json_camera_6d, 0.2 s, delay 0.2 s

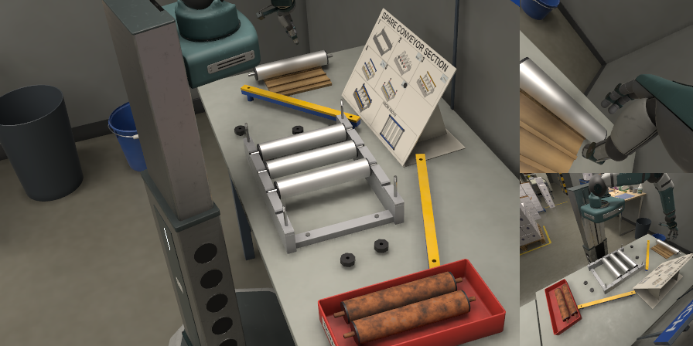R 110 -441 2321, 40 78 49, -11 -49 86, 62, tips 15 8 124, 24 86 125, 6 86 125. Base. Camera 1220, -12 -79 -60
{"arm": {"position": [0.110, -0.441, 2.321], "rotation": [-0.912, 0.397, 0.108, -0.111, -0.492, 0.864], "gripper": 0.062, "thumb": [0.015, 0.008, 0.124], "index": [0.024, 0.086, 0.125], "middle": [0.006, 0.086, 0.125]}, "base": [0.000, 0.000, 0.000]}

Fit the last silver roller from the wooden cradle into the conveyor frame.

{"arm": {"position": [0.093, -0.421, 2.381], "rotation": [-0.857, 0.511, 0.064, -0.232, -0.493, 0.838], "gripper": 0.062, "thumb": [0.015, 0.009, 0.124], "index": [0.024, 0.086, 0.125], "middle": [0.007, 0.086, 0.125]}, "base": [0.000, 0.000, 0.000]}
